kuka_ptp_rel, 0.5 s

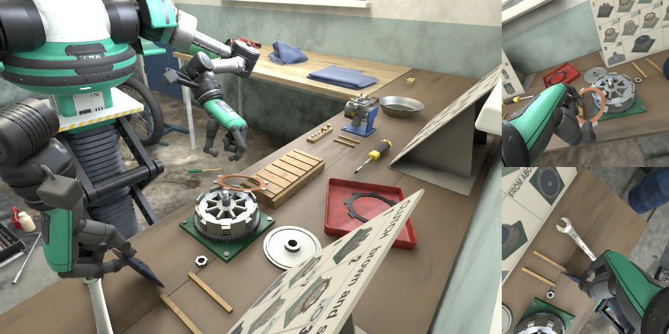R joints 76 49 -73 90 81 -84 131, 523 -138 91, 8 66 -74, -1 -74 -67, 0, tips 16 42 123, 17 54 124, 7 45 63, -10 43 56, -22 42 51. L joints 55 54 -65 132 27 -78 88, 435 148 91, 13 -29 -95, -98 -21 -7, 18, tips 17 -24 107, 17 -69 108, 6 -44 74, -10 -40 66, -21 -39 59. Torso joints 232. Base. Camera 858 -232 436, -56 63 -54, 75 67 0

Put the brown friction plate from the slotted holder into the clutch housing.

R: PTP_REL {A1 0.01, A2 0.02, A3 0.01, A4 0.05, A5 0.00, A6 -0.01, A7 0.03}
L: PTP_REL {A1 -2.05, A2 0.39, A3 -2.64, A4 -1.19, A5 -3.68, A6 3.32, A7 1.81}
L: GRIP(14.0)
L: SET_thumb({thumb_x -0.2, thumb_y -3.5, thumb_z -1.1})
L: SET_index({index_x -0.3, index_y 2.4, index_z -1.4})
